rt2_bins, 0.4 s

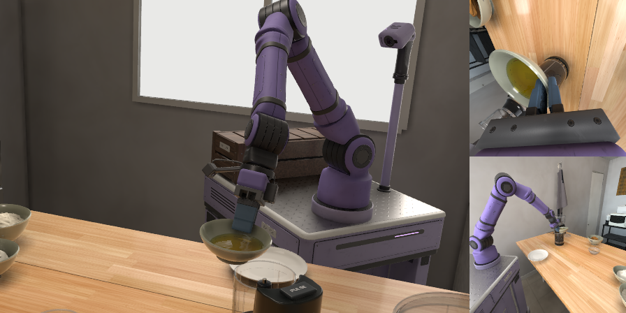R 591 -636 1125, 27 -37 -89, -70 57 -44, 7. Camera 1406 -1115 1513, -85 47 -25, 47 88 6

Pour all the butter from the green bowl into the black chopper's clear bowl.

0 131 131 131 121 140 128 255
